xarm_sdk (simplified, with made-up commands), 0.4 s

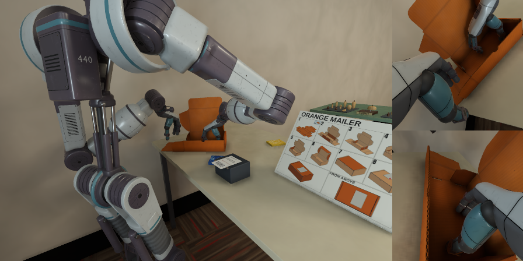R 628 -39 23, 2 0 -100, 18 98 0, 76, tips 22 10 154, 30 105 154, 6 106 154. L 433 116 133, -1 13 -99, -100 -6 0, 67, tips 21 -14 153, 30 -102 154, 6 -102 155. Base. Camera -433 -581 481, 82 50 -29, 50 -86 -9
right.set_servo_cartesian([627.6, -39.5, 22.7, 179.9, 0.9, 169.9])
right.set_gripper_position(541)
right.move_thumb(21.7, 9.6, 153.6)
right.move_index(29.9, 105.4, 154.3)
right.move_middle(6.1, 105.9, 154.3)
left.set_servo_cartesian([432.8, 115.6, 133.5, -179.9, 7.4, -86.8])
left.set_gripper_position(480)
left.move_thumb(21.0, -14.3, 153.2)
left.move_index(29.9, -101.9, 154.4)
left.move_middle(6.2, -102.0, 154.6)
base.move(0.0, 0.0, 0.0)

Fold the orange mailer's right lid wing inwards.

right.set_servo_cartesian([627.3, -41.1, 1.8, 179.8, 0.9, 170.0])
right.set_gripper_position(433)
right.move_thumb(20.7, 13.6, 152.8)
right.move_index(29.9, 104.2, 154.4)
right.move_middle(6.1, 104.8, 154.4)
left.set_servo_cartesian([394.1, 114.1, 113.5, -180.3, 3.2, -63.7])
left.set_gripper_position(482)
left.move_thumb(21.1, -14.3, 153.2)
left.move_index(29.9, -102.2, 154.4)
left.move_middle(6.2, -102.1, 154.6)
